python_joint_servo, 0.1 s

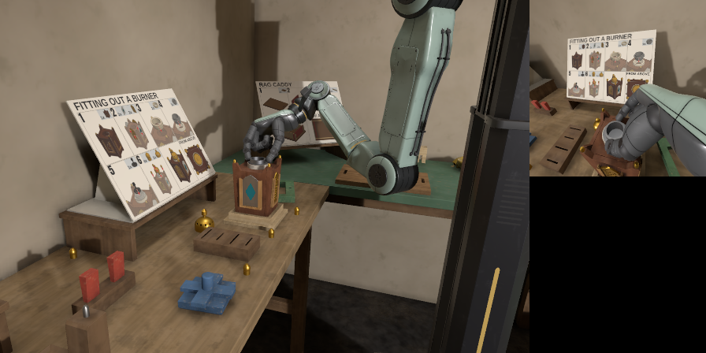R joints 41 -1 125 53 -102 -2, 465 -63 189, 4 64 -77, 100 -5 1, 27, tips 19 25 149, 19 88 150, 8 54 76, -14 51 68. Torso joints 663. Base. Camera 126 938 455, 29 -91 -30, -95 -31 2
arm.servo_j([0.713, -0.015, 2.185, 0.922, -1.782, -0.032])
arm.gripper.move(0.027)
arm.move_thumb(0.019, 0.025, 0.149)
arm.move_index(0.019, 0.088, 0.150)
arm.move_middle(0.008, 0.054, 0.076)
arm.move_ring(-0.014, 0.051, 0.068)
torso.move(0.663)
base.move(0.000, 0.000, 0.000)

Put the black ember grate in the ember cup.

arm.servo_j([0.714, -0.003, 2.203, 0.928, -1.801, -0.007])
arm.gripper.move(0.036)
arm.move_thumb(0.019, 0.017, 0.149)
arm.move_index(0.019, 0.095, 0.150)
arm.move_middle(0.008, 0.053, 0.082)
arm.move_ring(-0.014, 0.050, 0.073)
